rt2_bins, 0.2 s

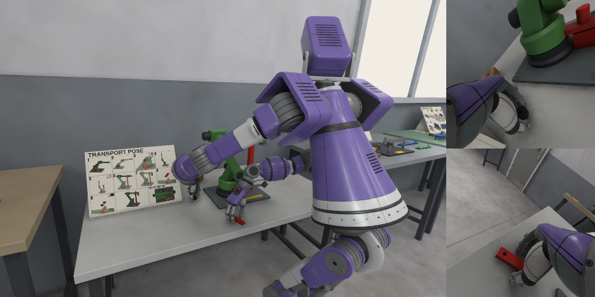R 312 151 16, -1 3 -100, -17 98 3, 40, tips 15 17 125, 24 71 125, 7 72 125, -10 40 66. L 567 234 16, 2 -2 -100, -63 78 -3, 27, tips 15 -25 125, 24 -66 126, 6 -67 125, -10 -40 66. Base. Camera -410 723 614, 79 -54 -29, -55 -83 4

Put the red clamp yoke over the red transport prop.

0 128 128 128 128 128 128 198 128 129 127 128 125 128 128 126 128 128 128 128 128 128 128 128 128 128 233 128 129 128 128 128 128 128 126 128 128 128 128 128 128 128
